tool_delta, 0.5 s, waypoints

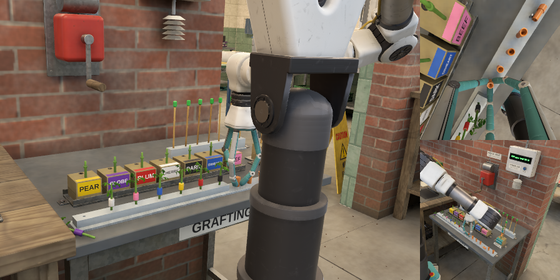R 91 381 992, 0 100 0, 60 0 -80, 9, tips 0 -10 200, 10 6 200, -9 5 199. Camera 401, 1 27 96, 100 -5 0

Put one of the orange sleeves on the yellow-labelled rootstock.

R498500470500500500491t500510496i488493495m510495497
